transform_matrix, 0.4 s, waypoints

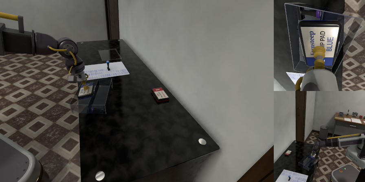R 404 478 95, 18 9 -98, -65 -74 -19, 0. Camera 825 97 471, -33 74 -58, 90 43 3
matrix: 0.742 -0.646 0.182 0.404 -0.667 -0.740 0.092 0.478 0.075 -0.190 -0.979 0.095; gripper: 0.000

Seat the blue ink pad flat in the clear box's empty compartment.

matrix: 0.638 -0.732 0.240 0.359 -0.769 -0.625 0.136 0.518 0.051 -0.271 -0.961 0.092
